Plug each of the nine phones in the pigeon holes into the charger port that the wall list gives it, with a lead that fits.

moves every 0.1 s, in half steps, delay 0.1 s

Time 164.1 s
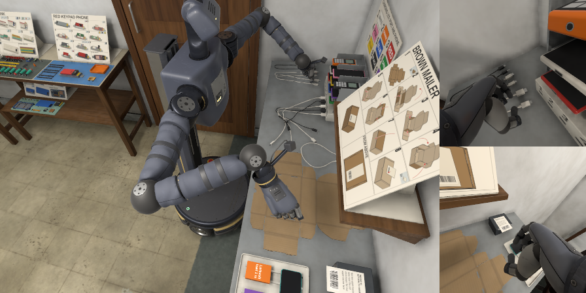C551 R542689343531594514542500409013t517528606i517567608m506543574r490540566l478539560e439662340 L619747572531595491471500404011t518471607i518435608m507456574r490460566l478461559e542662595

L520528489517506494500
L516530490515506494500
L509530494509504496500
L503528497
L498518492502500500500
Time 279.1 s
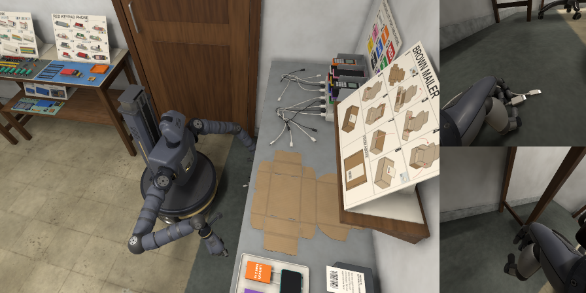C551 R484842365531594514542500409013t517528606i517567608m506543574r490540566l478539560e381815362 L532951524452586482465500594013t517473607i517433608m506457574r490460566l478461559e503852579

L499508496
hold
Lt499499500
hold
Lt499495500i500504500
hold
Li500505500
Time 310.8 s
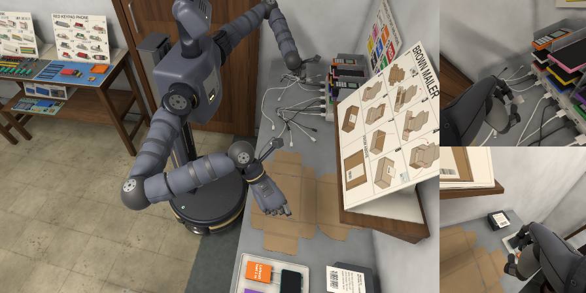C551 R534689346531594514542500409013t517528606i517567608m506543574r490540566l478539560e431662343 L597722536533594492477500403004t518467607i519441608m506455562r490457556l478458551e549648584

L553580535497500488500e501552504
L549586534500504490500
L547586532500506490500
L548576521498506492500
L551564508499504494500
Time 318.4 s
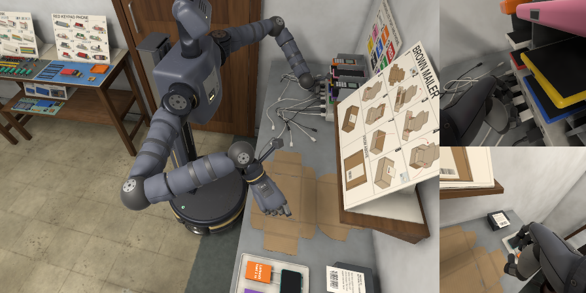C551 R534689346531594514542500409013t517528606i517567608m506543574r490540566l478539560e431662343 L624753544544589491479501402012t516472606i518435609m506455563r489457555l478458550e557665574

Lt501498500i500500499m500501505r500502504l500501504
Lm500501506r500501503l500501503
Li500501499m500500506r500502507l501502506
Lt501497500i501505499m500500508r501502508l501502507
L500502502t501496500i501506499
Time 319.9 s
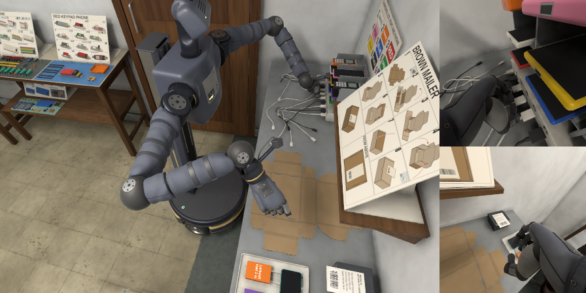C551 R534689346531594514542500409013t517528606i517567608m506543574r490540566l478539560e431662343 L623754545544589490479500402003t517467607i518442609m506456570r490460562l479460556e556666575

L519498493m500500497r500500497l500500498
L522498491
L524498490t504480488i505521486m500500497r500499497l500499498
L524498490
Lm500500497l500499498
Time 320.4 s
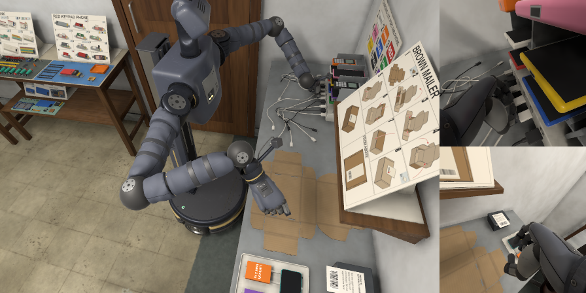C551 R534689346531594514542500409013t517528606i517567608m506543574r490540566l478539560e431662343 L625753544544589491479500402003t516467607i518442609m506456566r491460558l479460553e557666574

L517500494r499499498
hold
R504500499 Lm500499499l500499499
R495484503 Lt503485492i503515490m500500502r500500502l500500501
R485464508 Lt502495497i501503496m500500506r500501506l501501504
R480456509 L514500497t502503501i500495499m500501509r500501505l500501505
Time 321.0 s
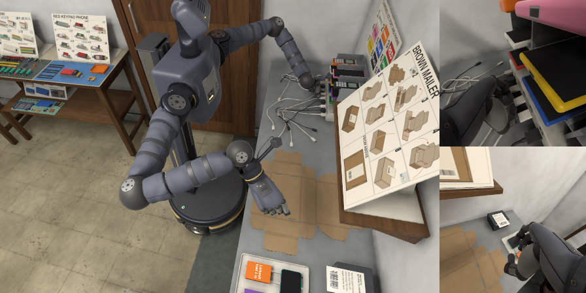C551 R533687346532594514542500409013t517528606i517567608m506543574r490540566l478539560e431661343 L625753544544589491479500402003t516466607i518442609m506456564r490459557l478459551e557666574

R479454507 L508500498t502505501i499493499m500501508r500501507l500501504
R480454509 L500500502t502506502i499493501m500501504r500500505
R478452509 L495496503t502506501i499493501m500500502l500500502
R476454510 L487476505t502505500
R476452510 L481452507500502500500l500500502
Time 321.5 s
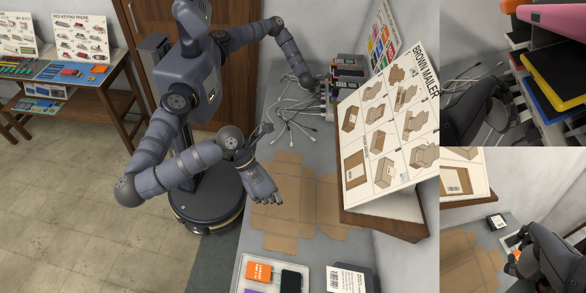C551 R526675348531594514541500409013t517528606i517567608m506543574r490540566l478539560e428659344 L624753544545589490478500402010t517471607i518435608m507457573r490460566l478460557e557665575

R476452510 L477434499500512502500t500499499i500502500e474464539
R474454510 L474428488500522502500t499498500
R473454508 L477442479500530502500l501501501
R473452508 L481460474500536502500
R477456507 L485468473501538504500t500499500
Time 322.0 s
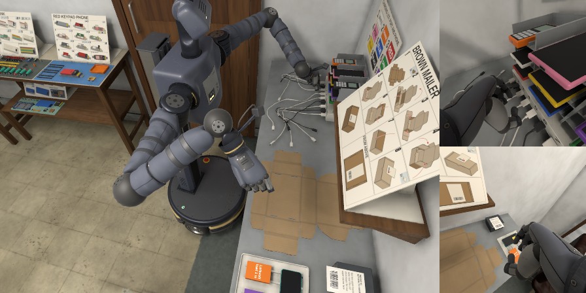C551 R519662351532594514542500409013t517528606i517567608m506543574r490540566l478539560e428658344 L618737542542589484465500406011t518472607i517435608m507457574r490460566l478460559e549658585

R481462507 L487468472500538502500
R489478505 L485468471500538502500
R495492503 L483468471502538501500
L485468473502538501500
R500500500 L485468473500538502500
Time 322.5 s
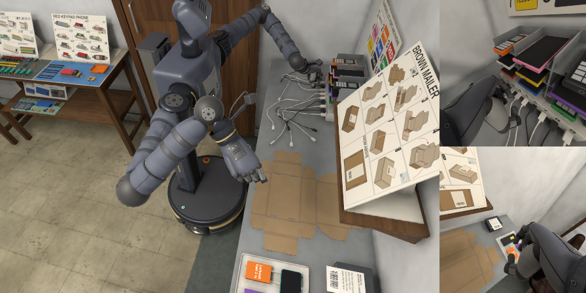C551 R515654353531594514542500409013t517528606i517567608m506543574r490540566l478539560e430657343 L614728534532591472434500425010t518471607i517435608m507457574r490460566l479461560e541657592

L485466473500538502500
L485466473502538501500
L483468473502538501500
L483468471500538502500
L485468473500536502500
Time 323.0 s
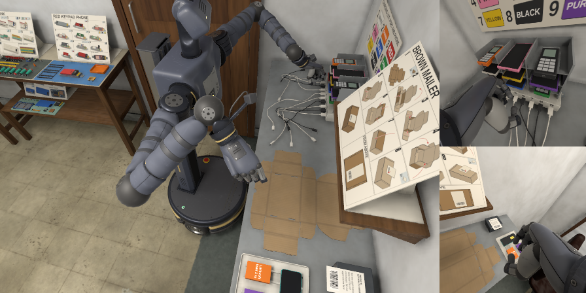C551 R515654353531594514542500409013t517528606i517567608m506543574r490540566l478539560e430657343 L609720527519592465412500453010t518471607i517435608m507457574r490460566l479461560e535656597

L487468472502538500500
L485468473502538500500
L485466471502538501500
L483468471502538501500
L485468473502538500500
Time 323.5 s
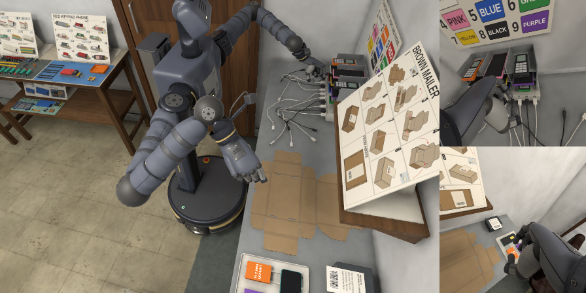C551 R515654353531594514542500409013t517528606i517567608m506543574r490540566l478539560e430657343 L604711519505593463401500486010t518471607i517435608m507457574r490460566l479461560e531656600

L485468473502538500500e501486496
L485468473502538501500
L485466471502538500500
L485468471502538500500
L485468471502538500500
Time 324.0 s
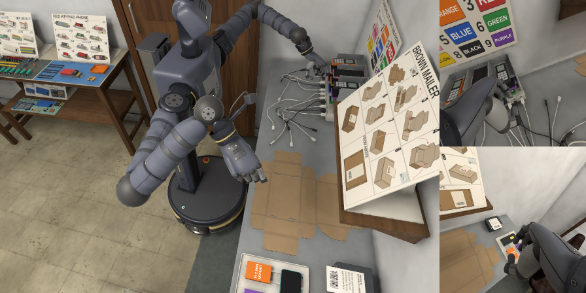C551 R515654353531594514542500409013t517528606i517567608m506543574r490540566l478539560e430658343 L600702511492593465402500521010t518471607i517435608m507457574r490460566l479461560e532653599

L485468471502538500500
L485468471502536500500
L485468471501536498500
L488474476501530498500
L490480484502524500500
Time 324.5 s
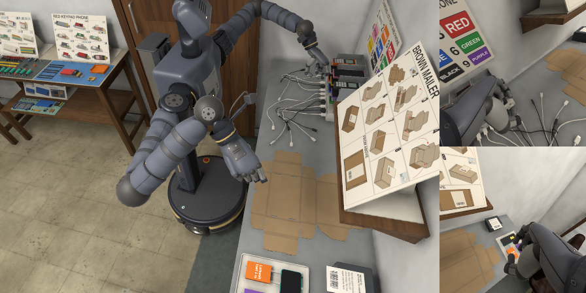C551 R515654353531594514542500409013t517528606i517567608m506543574r490540566l478539560e430658343 L595694503482594471415500553010t518471607i517435608m507457574r490460566l479461560e536650596

L494490491
L497498497500504500500
L500500500
hold
B500500501
B498500510
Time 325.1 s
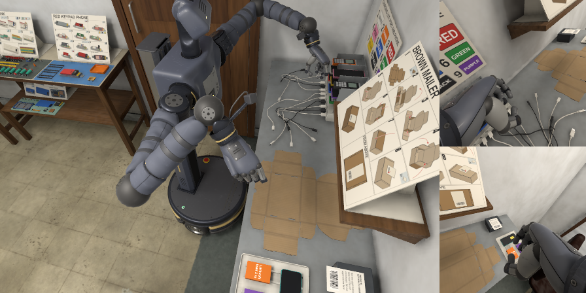C551 R515654353531594514542500409013t517528606i517567608m506543574r490540566l478539560e430658343 L594691501480594474422500562010t518471607i517435608m507457574r490460566l479461560e538649594

B493500526
R500498502 L499500504 B489500544
R499496506 B486499557
L497498507 B484499564
B484499564
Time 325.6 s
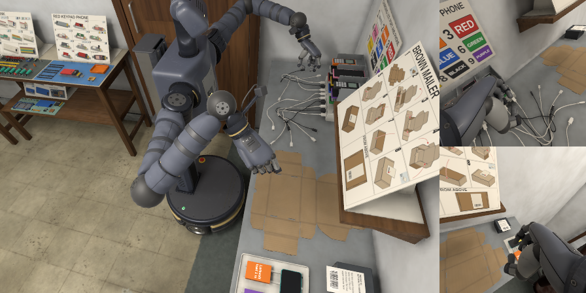C551 R526654362529594518552500415013t517528606i517567608m506543574r490540566l478539560e443658343 L587691519483595472415500553010t518471607i517435608m507457574r490460566l479461560e520649605

B486499557
B488499547
B492500531
R500502498 L501502498 B496500513
R499502496 L503502495
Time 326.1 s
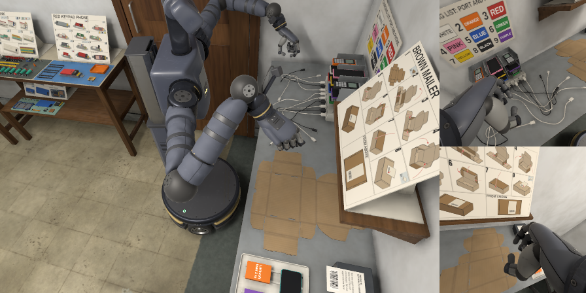C551 R541654381525594523567500426013t517528606i517567608m506543574r490540566l478539560e464658346 L570691546489594469406500535010t518471607i517435608m507457574r490460566l479461560e488649618

R501502496
hold
hold
hold
R500502500 L500502500
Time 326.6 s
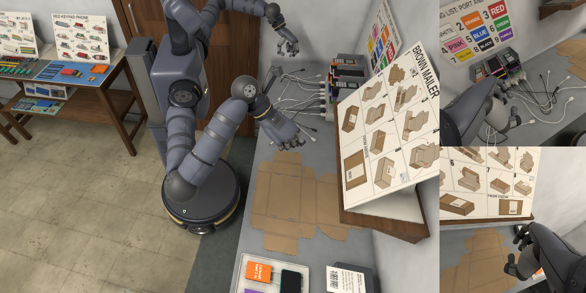C551 R541654381525594523568500426013t517528606i517567608m506543574r490540566l478539560e463658346 L570691546489595469406500535010t518471607i517435608m507457574r490460566l479461560e488649618

R500510500e500510500 L500510500e500510500
R500520500e502522500 L500520500e500520500
R500530500e502532500 L500530500e500532500
R500538500e498538500 L500538500e500538500
R500546500e494540499 L500546500e500544500
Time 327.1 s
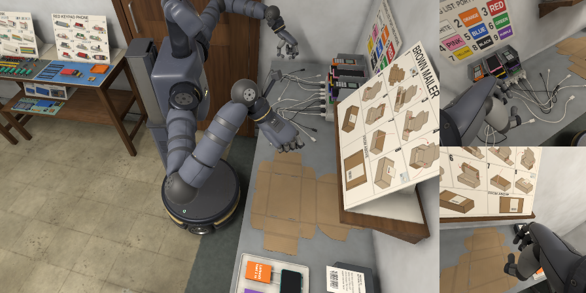C551 R541658381525594523568500426013t517528606i517567608m506543574r490540566l478539560e463661346 L570695546489595469406500535010t518471607i517435608m507457574r490460566l479461560e488653618

R500550500e490540500 L500550500e500544500
R500550500e492542500 L500548500e500544500
R500548500e496544499 L500546500e500544500
R500544500e500544500 L500544500e500544500
R500542500e502544500 L500544500e500544500
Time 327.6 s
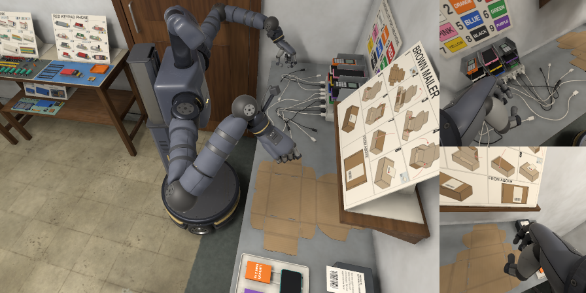C551 R541672381525594523568500426013t517528606i517567608m506543574r490540566l478539560e461673345 L570708546489595469406500535010t518471607i517435608m507457574r490460566l479461560e488664618

R500542500e502544500 L500542500e500544500
R500540500e502544500 L500540500e500542500
R500542500e502544500 L500540500e500542500
R498544500e500544500 L500542500e500544500
R498544500e500544500 L500544500e500544500
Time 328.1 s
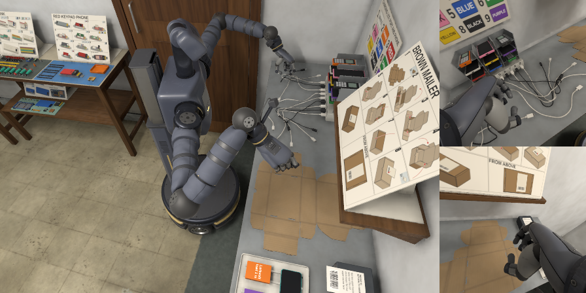C551 R541683381525594523568500426013t517528606i517567608m506543574r490540566l478539560e461684345 L570720546489595469406500535010t518471607i517435608m507457574r490460566l479461560e488676618

R500542500e500544500 L500544500e500544500
R500542500e502544500 L500542500e500544500
R500544500e500544500 L500544500e500544500
R500542500e502544500 L500542500e500542500
R500540500e502542500 L498540500e500542500
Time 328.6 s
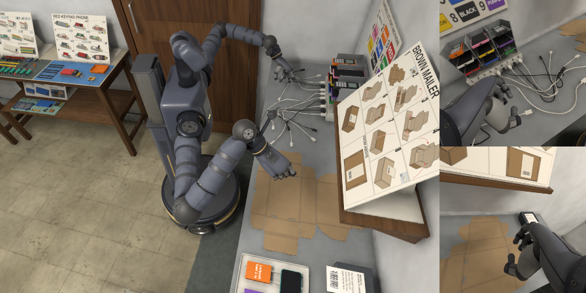C551 R541695381525594523568500426013t517528606i517567608m506543574r490540566l478539560e461696345 L570732546489594469406500535010t518471607i517435608m507457574r490460566l479461560e488688618

R500538500e502540500 L498538500e500540500
R500540500e498538500 L500540500e500540500
R500538500e500540500 L500540500e500538500
R500536500e504542501 L500536500e500538500
R500530500e511542502 L500528498e500538500
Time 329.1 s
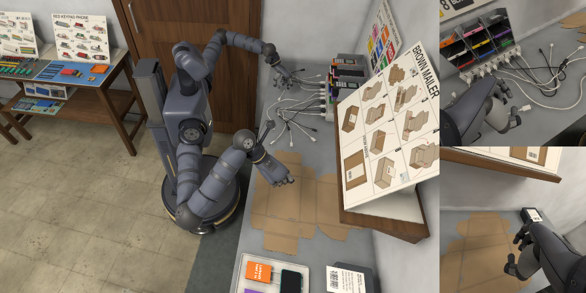C551 R541706381525594523568500426013t517528606i517567608m506543574r490540566l478539560e461707345 L570743546489595469406500535010t518471607i517435608m507457574r490460566l479461560e488699618

R500520500e511532502 L500520500e500528500
Re506516501 L500510500e500514500
hold
hold
hold
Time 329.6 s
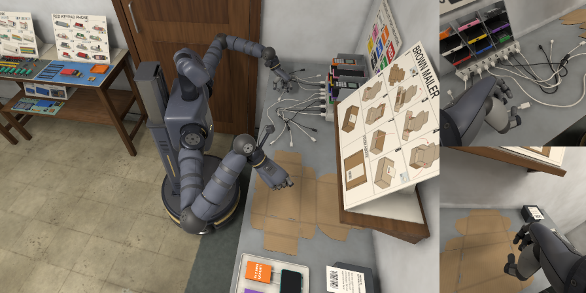C551 R541710381525594523568500426013t517528606i517567608m506543574r490540566l478539560e463714346 L570747546489594469406500535010t518471607i517435608m507457574r490460566l479461560e488705618

R500502500
hold
R500496500 L500496500
R500488500e498488500 L500488500e500488500
R500476500e496474499 L500476500e500474500
R498466500e496464499 L498466500e500464500
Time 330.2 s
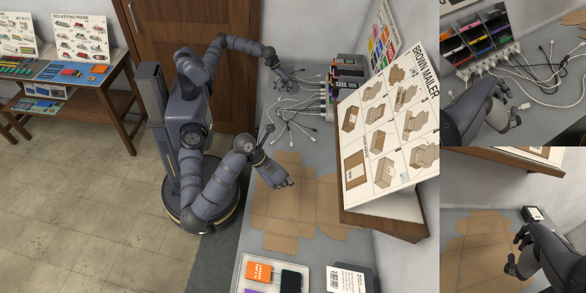C551 R541708381525594523568500426013t517528606i517567608m506543574r490540566l478539560e463713346 L570745546489594469406500535010t518471607i517435608m507457574r490460566l479461560e488704618

R498460500e500460500 L498460500e500460500
R500452500e506458501 L500452500e500456500
R502446500e513456501 L500446500e500454500
R500448500e508456500 L500448500e500454500
R500454500e500454500 L500454500e500454500
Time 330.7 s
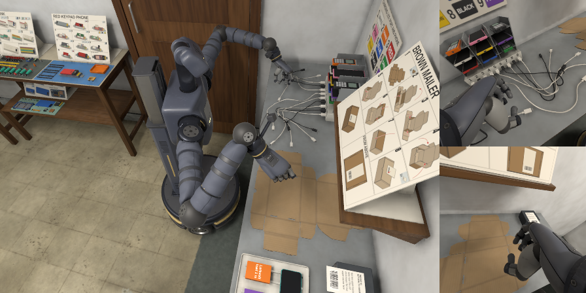C551 R541696381525594523568500426013t517528606i517567608m506543574r490540566l478539560e465702346 L570732546489595469406500535010t518471607i517435608m507457574r490460566l479461560e488693618

R500454500e498454500 L500454500e500454500
R500458500e496454499 L500458500e500456500
R500460500e496456499 L500460500e500456500
R500458500e498456500 L500458500e500456500
R500456500e500456500 L500456500e500456500
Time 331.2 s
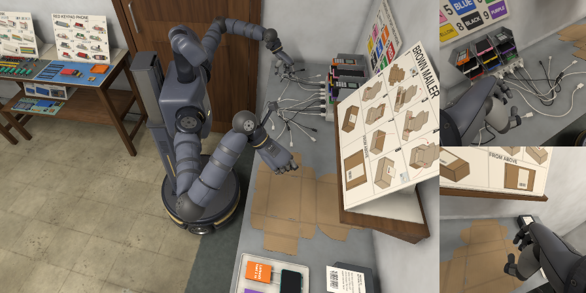C551 R541684381525594523568500426013t517528606i517567608m506543574r490540566l478539560e465690346 L570721546489594469406500535010t518471607i517435608m507457574r490460566l479461560e488681618

R500456500e500456500 L500456500e500456500
R500456500e498456500 L500456500e500456500
R498458500e498458500 L500458500e500458500
R498458499e500460500 L500458500e500460500
R500460500e500460500 L500460500e500460500
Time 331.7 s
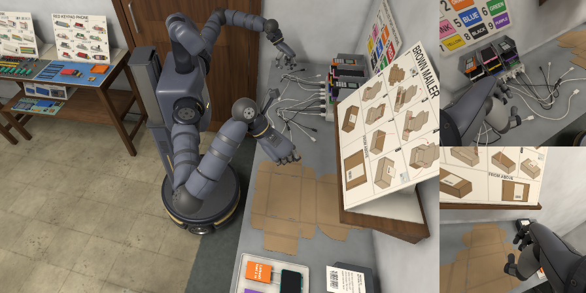C551 R541672381525594523568500426013t517528606i517567608m506543574r490540566l478539560e465678346 L570709546489595469406500535010t518471607i517435608m507457574r490460566l479461560e488669617

R500460500e500458500 L500460500e500458500
R500458500e500458500 L500458500e500458500
R500458500e498458500 L500458500e500458500
R500460500e498458500 L500460500e500460500
R500464500e496460499 L500464500e500462500
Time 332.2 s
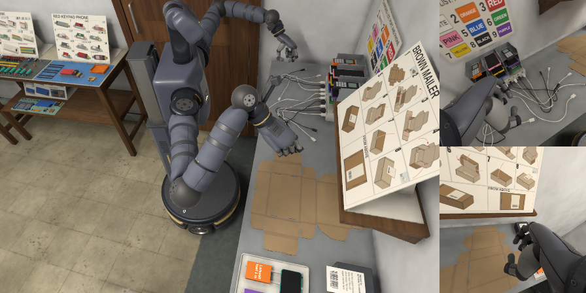C551 R541661381525594523568500426013t517528606i517567608m506543574r490540566l478539560e465667346 L570698546489595469406500535010t518471607i517435608m507457574r490460566l479461560e488658617

R500472500e487462499 L500472500e500464500
R500484500e487472499 L500484500e500474500
hold
L500498500
hold
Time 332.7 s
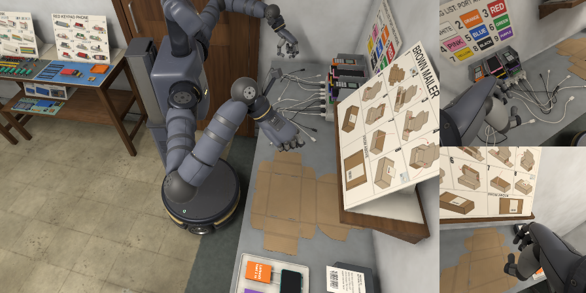C551 R541656381525594523568500426013t517528606i517567608m506543574r490540566l478539560e463659346 L570693546489595469406500535010t518471607i517435608m507457574r490460566l479461560e488650617

hold
hold
L476512522500492500500
L453528544500484500500
L436540560500476500500
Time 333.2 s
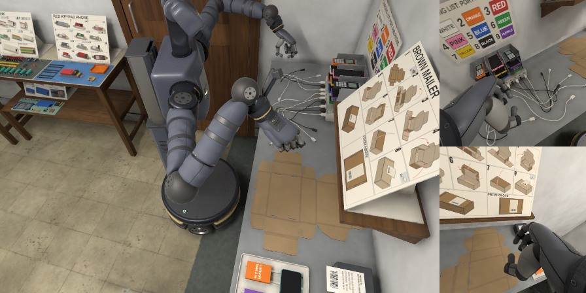C551 R541656380525594523568500426013t517528606i517567608m506543574r490540566l478539560e463659346 L567695549490595469405500531010t518471607i517435608m507457574r490460566l479461560e486652618

L428546568500474500500
L426548569500472500500
L425548567500472500500
L425548567500472502500
L426548569500474502500
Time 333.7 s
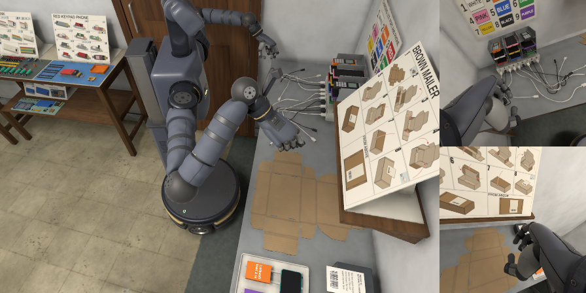C551 R541656381525594523568500426013t517528606i517567608m506543574r490540566l478539560e463659346 L548707567499594467400501506010t518471607i517435608m507457574r490460566l479461560e457668623

L426548571500474500500e380554463
L430546568500474500500e389548454
L439538555500478502500e412532457
L454530542500484502500e436518466
L476516522500490502500e467508481
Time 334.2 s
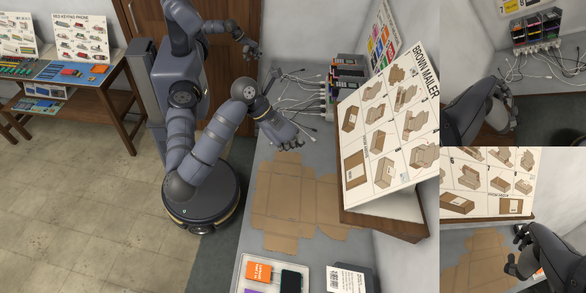C551 R541656381525594523568500426013t517528606i517567608m506543574r490540566l478539560e462659346 L530719584506594467401500483010t518471607i517435608m507457574r490460566l479461560e427681613

hold
hold
hold
L500500500
B500500496
B500500489
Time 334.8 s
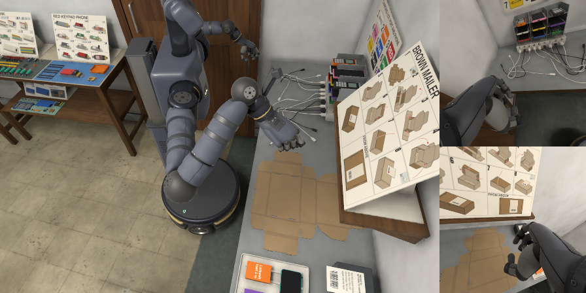C551 R541656381525594523568500426013t517528606i517567608m506543574r490540566l478539560e462659346 L529720586506594468402500480010t518471607i517435608m507457574r490460566l479461560e423682611

B500500479
B500500471
R498500499 B500500463
B500500456
R498498499 L501500498 B500500448
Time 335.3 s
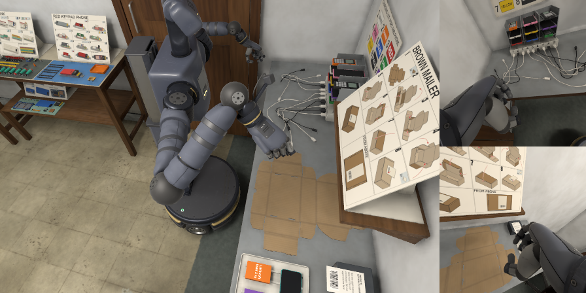C551 R532656373527594521561500421013t517528606i517567608m506543574r490540566l478539560e450658344 L537720578503594467401500489010t518471607i517435608m507457574r490460566l479461560e433682612

B500500442
B500500436
B500500432
R498500499 L500498500500502500500 B500500427
B500500423
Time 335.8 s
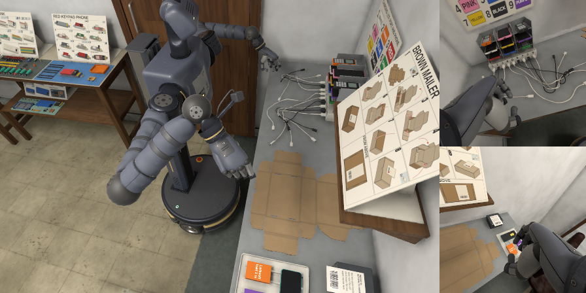C551 R505656355531594514542500409013t517528606i517567608m506543574r490540566l478539560e419658346 L555720554496594467401500511010t518471607i517435608m507457574r490460566l479461560e462682610

L500500500 B500500420
B500500418
B500500417
B500500416
B500500417
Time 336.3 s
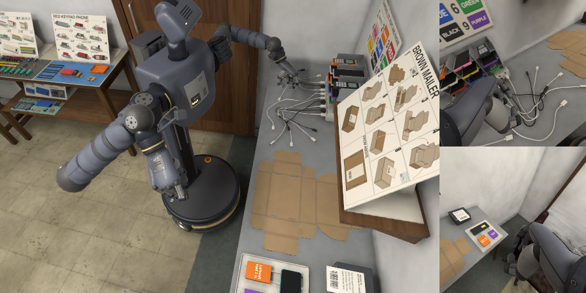C551 R463656342534594505513500401013t517528606i517567608m506543574r490540566l478539560e378658359 L571720517486594470409500541010t518471607i517435608m507457574r490460566l479461560e498682598

B500500418
L500500500500500498500 B500500421
B500500424
B500500428
B500500432
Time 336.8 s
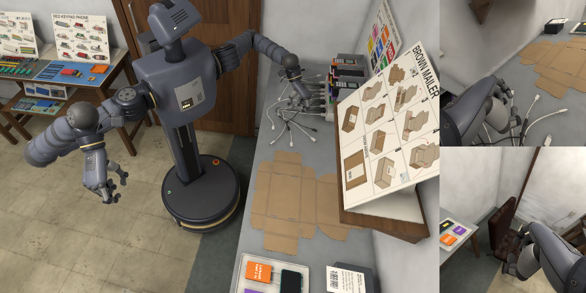C551 R419656342534594494483500401013t517528606i517567608m506543574r490540566l478539560e343658383 L575720477478594475425500566010t518471607i517435608m507457574r490460566l479461560e529682576

B500500438
R502500500 B500500445
L500500502 B500500451
B500500458
B500500466
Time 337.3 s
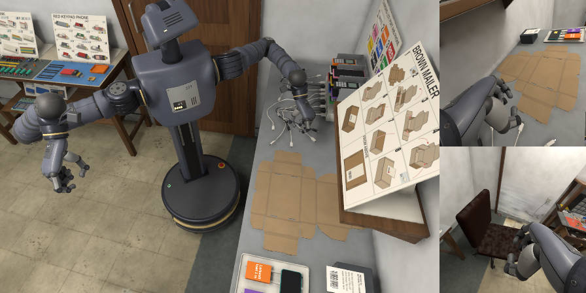C551 R388656350532594487462500408013t517528606i517567608m506543574r490540566l478539560e323658408 L569720447474594481442500581010t518471607i517435608m507457574r490460566l479461560e547682554

L500500502 B500500474
R502500500 B500500482
R504500499 L500500502500498500500 B501500490
B497500497
B488500500
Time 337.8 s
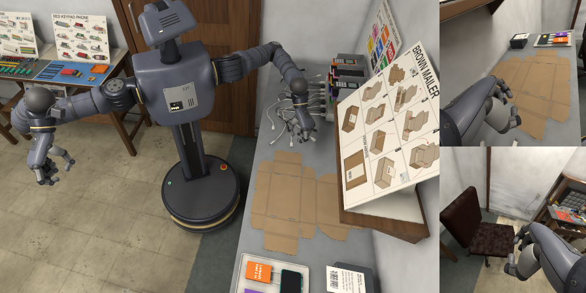C551 R376656355530594484453500412013t517528606i517567608m506543574r490540566l478539560e317659418 L565720436472595483449500586010t518471607i517435608m507457574r490460566l479461560e553682545

B475500501
B463500501
L498496509 B452500501
B444500501
B439500501
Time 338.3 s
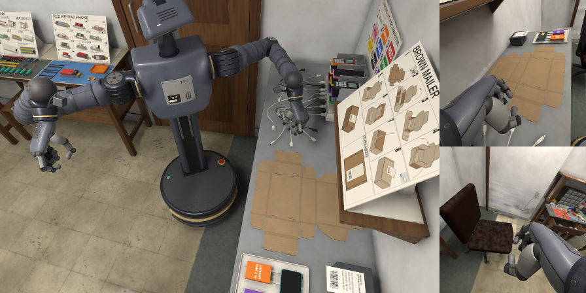C551 R372656370530594484453500412013t517528606i517567608m506543574r490540566l478539560e312659432 L561720450472595483449500586010t518471607i517435608m507457574r490460566l479461560e548682559

B437500500
B438500500
B442500500
B450500500
B460500500
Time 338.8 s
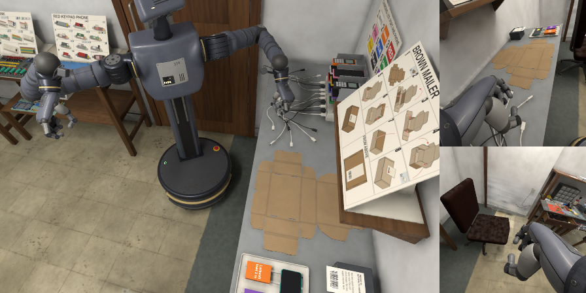C551 R362655402530594484453500412013t517528606i517567608m506543574r490540566l478539560e303659464 L551720483472594483449501586010t518471607i517435608m507457574r490460566l479461560e539682591

B471500500
B484500500
hold
hold
hold
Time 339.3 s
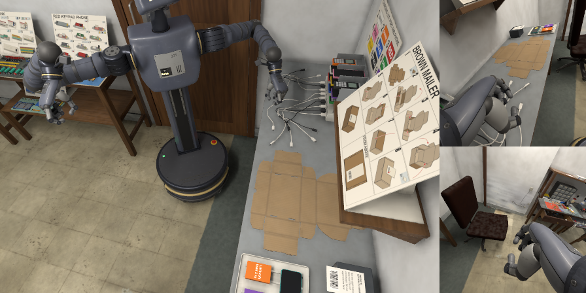C551 R358655415530594484453500411013t517528606i517567608m506543574r490540566l478539560e299659476 L547720496472594483449501586010t518471607i517435608m507457574r490460566l479461560e535682603

hold
hold
hold
hold
hold
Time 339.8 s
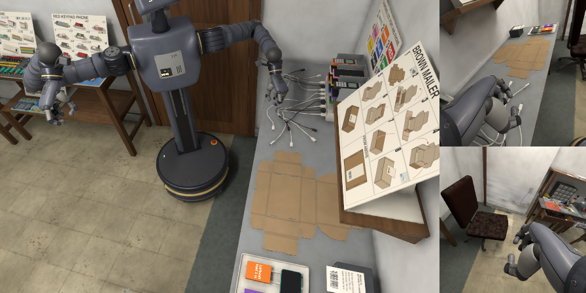C551 R358656414530594484453500411013t517528606i517567608m506543574r490540566l478539560e299659476 L548720495472594483449500586010t518471607i517435608m507457574r490460566l479461560e535682603

L511512528500492500500
L524524560500482500500
L532532583500476500500e429482556
L536538592500472500500e429448558
L541540595500470500500e438426550
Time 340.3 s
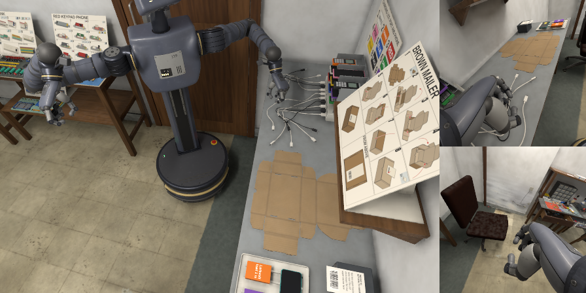C551 R359656414530594484453500412013t517528606i517567608m506543574r490540566l478539560e299659476 L552724505474594480439500580010t518471607i517435608m507457574r490460566l479461560e525681611

L541540595500470500500e449418537
L541540595502470500500e464418523
L541542595502472500500e478420511
L539546594500472500500e490426502
L537550586500474500500e505438495
